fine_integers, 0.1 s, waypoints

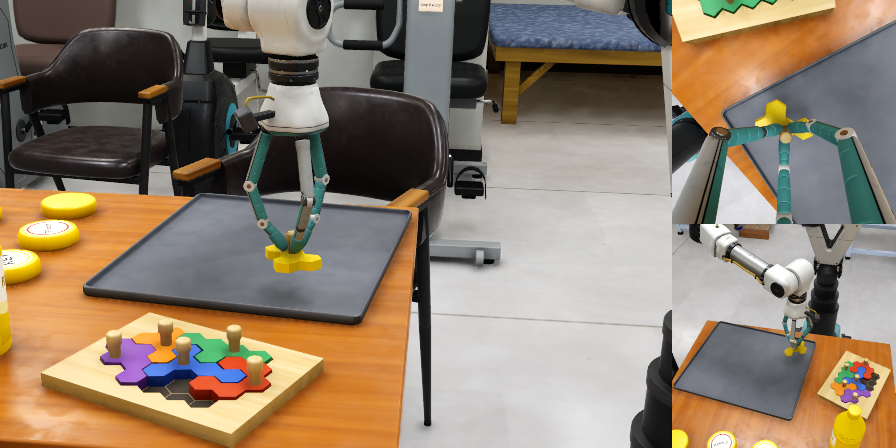R 510 -57 76, 0 0 -100, 49 -87 0, 7, tips 0 -8 199, 10 6 199, -9 5 199. Camera 291 1029 478, 14 -94 -32, -99 -16 1
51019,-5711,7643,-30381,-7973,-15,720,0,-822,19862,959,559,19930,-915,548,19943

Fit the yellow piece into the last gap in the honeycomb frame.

51450,-3552,9846,-31050,-4769,-14,0,0,339,19428,-616,-413,19258,711,-360,19278
